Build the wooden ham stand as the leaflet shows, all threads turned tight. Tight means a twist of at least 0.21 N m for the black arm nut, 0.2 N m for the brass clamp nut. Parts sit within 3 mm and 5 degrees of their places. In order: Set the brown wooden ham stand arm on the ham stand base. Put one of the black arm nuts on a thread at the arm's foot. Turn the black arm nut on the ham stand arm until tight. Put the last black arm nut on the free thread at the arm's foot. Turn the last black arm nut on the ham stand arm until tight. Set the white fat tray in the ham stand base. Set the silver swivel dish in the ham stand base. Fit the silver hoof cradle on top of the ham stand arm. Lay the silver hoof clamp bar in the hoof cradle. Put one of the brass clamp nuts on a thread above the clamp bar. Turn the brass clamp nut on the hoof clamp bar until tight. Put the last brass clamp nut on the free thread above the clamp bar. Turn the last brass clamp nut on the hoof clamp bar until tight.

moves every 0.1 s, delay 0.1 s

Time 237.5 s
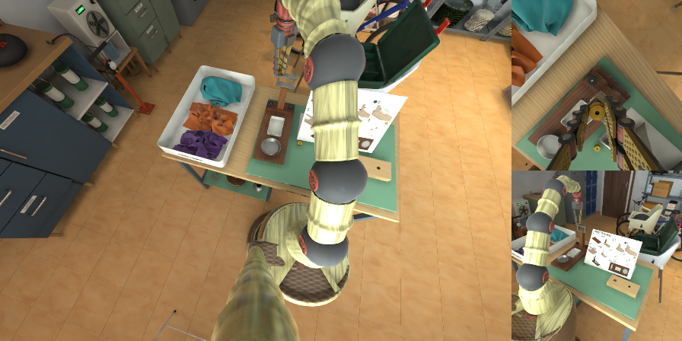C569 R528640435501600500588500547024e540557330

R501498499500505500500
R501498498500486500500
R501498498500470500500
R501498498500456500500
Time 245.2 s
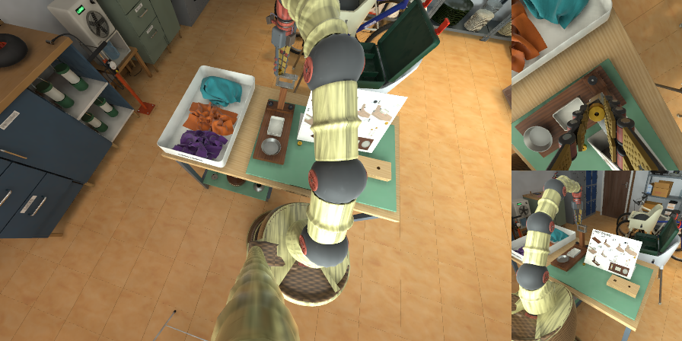C569 R528640435501600500573499569023e540557330

R501498498500500500510
hold
R501499497
R502499497499501501500
hold
R501498499500500500500
hold
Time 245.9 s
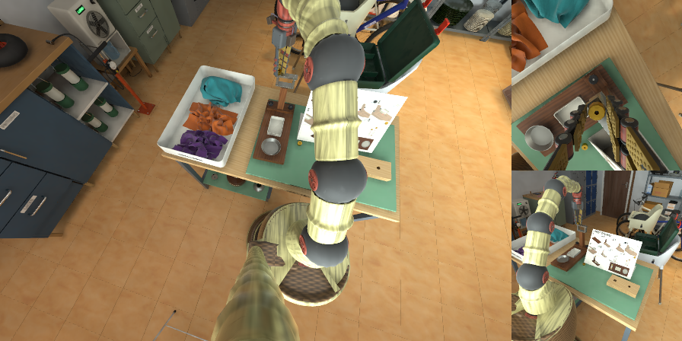C569 R529640435500600499573500568033e540557331

hold
hold
hold
hold
R501487498
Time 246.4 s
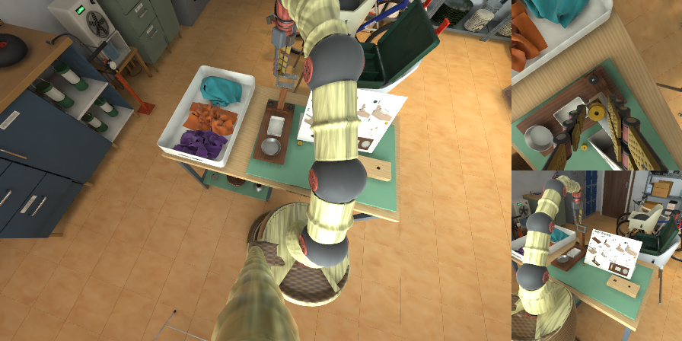C569 R528640435501600499573500568033e540557331

R501476498
R502473497502496500500
R503478495503490499500
R504485494504482498500
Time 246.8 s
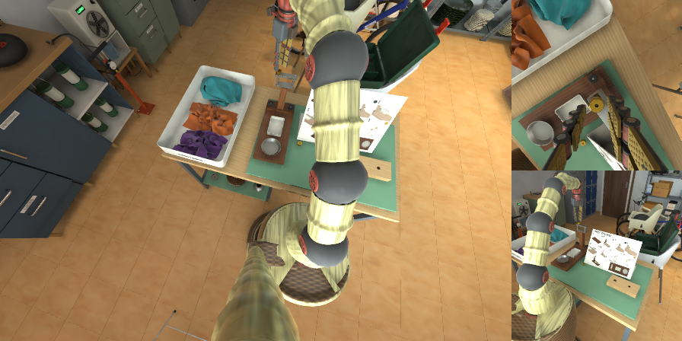C569 R529632434501600501570499572033e540555329

R504492493506476497500
R505497491507473497500
R506498490508471497500
R506498490508470497500
